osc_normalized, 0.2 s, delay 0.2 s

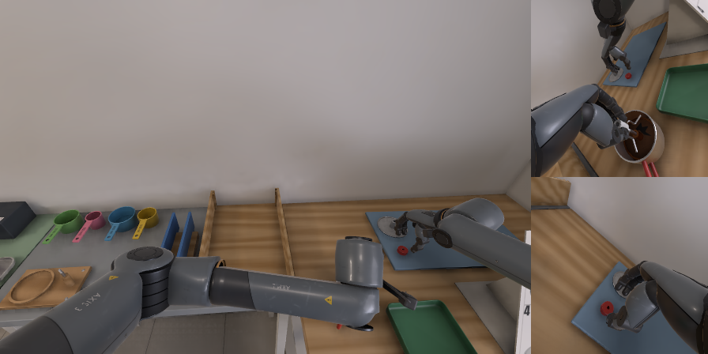R 656 -360 75, 1 1 -100, 97 23 1, 46, tips 17 15 123, 26 77 124, 6 78 125, -13 41 67. L 486 -186 111, 3 -2 -100, -87 49 -3, 9, tips 17 -31 123, 24 -57 124, 6 -58 124, -13 -40 62. Base. Camera 137 9 648, 81 8 -59, 10 -99 0

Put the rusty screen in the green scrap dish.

[0.000, 0.000, 0.000, 0.000, 0.000, 0.000, 0.05, 0.000, 0.000, 0.000, 0.000, 0.000, 0.000, 0.000, 0.000, 0.000, 0.000, 0.000, 0.000, 0.001, -0.003, 0.040, 0.000, 0.000, 0.000, 1.00, 0.000, 0.000, 0.000, 0.000, 0.000, 0.000, 0.000, 0.000, 0.000, 0.000, -0.006, -0.013, 0.000, 0.000, 0.000]
